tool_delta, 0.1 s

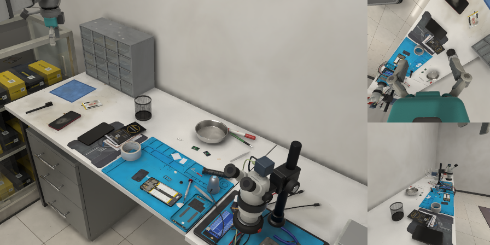R -452 544 1268, 0 100 0, -9 0 100, 70. Camera 1016, 2 58 82, 100 -3 0

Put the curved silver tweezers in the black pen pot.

R500500500500500500498
